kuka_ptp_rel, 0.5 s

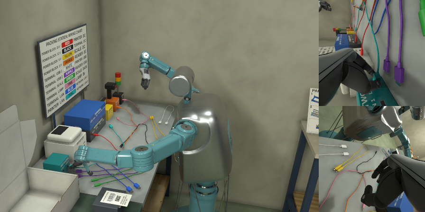R joints 120 67 -75 74 -49 113 82, 491 -397 198, 23 12 -96, -50 87 -1, 12, tips 18 28 107, 17 66 108, 7 44 74. L joints 115 68 -108 81 142 -44 -121, 655 368 38, 69 -4 -72, 7 100 0, 5, tips 16 -32 124, 16 -58 126, 7 -45 63. Torso joints 145. Base. Camera -11 1639 974, 17 -90 -40, -98 -20 4

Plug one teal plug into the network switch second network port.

R: GRIP(12.6)
L: PTP_REL {A1 0.24, A2 1.41, A3 0.10, A4 1.94, A5 -0.68, A6 -0.21, A7 0.30}
L: GRIP(0.0)
L: SET_thumb({thumb_x -0.4, thumb_y 6.7, thumb_z 2.0})
L: SET_index({index_x -1.2, index_y -6.0, index_z 1.8})
